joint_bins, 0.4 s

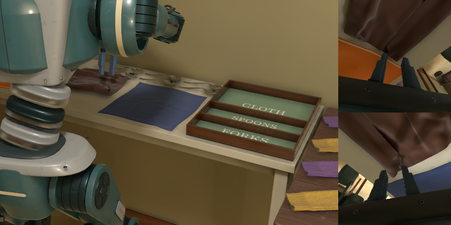R joints 67 6 -75 58 82 -100 2, 475 -21 65, -35 4 -93, 69 -66 -29, 29. L joints 72 18 -84 56 81 -102 -36, 510 163 57, -34 14 -93, -91 -28 29, 28. Torso joints 377. Base. Camera -992 -493 719, 87 16 -46, 18 -98 1

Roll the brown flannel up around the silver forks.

130 132 119 163 109 139 108 83 126 153 130 184 116 148 118 82 128 128 128 128
